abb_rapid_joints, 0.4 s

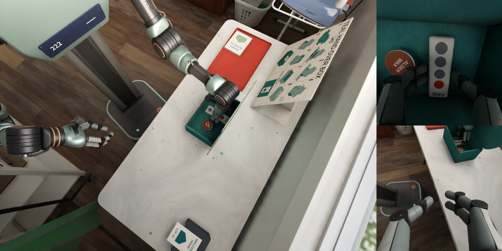R joints -6 38 138 68 -92 42, 366 -171 214, 17 56 -81, 98 -9 15, 22, tips 0 -21 146, 12 19 146, -12 19 146. L joints 34 1 61 1 -94 -80, 592 242 20, 0 0 -100, -18 98 0, 46, tips 0 32 145, 12 -31 146, -12 -31 146. Torso joints 702. Base. Camera 716 -44 853, -22 17 -96, 70 71 -4
T_ROB_R: MoveAbsJ [-5.6,38.4,138.4,68.5,-91.9,42.2], vmax, fine, tool0;
T_ROB_R: g_MoveTo 22.4;
T_ROB_R: Set_thumb [0.0,-20.6,145.7];
T_ROB_R: Set_index [11.5,19.2,146.3];
T_ROB_R: Set_middle [-11.5,18.7,146.3];
T_ROB_L: MoveAbsJ [33.6,0.6,60.9,0.6,-94.1,-80.0], vmax, fine, tool0;
T_ROB_L: g_MoveTo 46.3;
T_ROB_L: Set_thumb [0.0,32.1,145.3];
T_ROB_L: Set_index [11.5,-31.1,146.3];
T_ROB_L: Set_middle [-11.5,-31.4,146.4];
Set_torso [702.3];
Set_base [0.0,0.0,0.0];

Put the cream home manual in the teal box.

T_ROB_R: g_MoveTo 22.8;
T_ROB_R: Set_thumb [0.0,-20.8,145.0];
T_ROB_R: Set_index [11.5,19.2,146.4];
T_ROB_R: Set_middle [-11.5,19.1,146.4];
T_ROB_L: MoveAbsJ [34.5,0.8,71.3,0.8,-105.5,-79.9], vmax, fine, tool0;
T_ROB_L: g_MoveTo 74.3;
T_ROB_L: Set_thumb [0.0,48.8,145.3];
T_ROB_L: Set_index [11.5,-48.1,146.3];
T_ROB_L: Set_middle [-11.5,-47.8,146.4];
Set_base [-0.2,0.0,0.0];
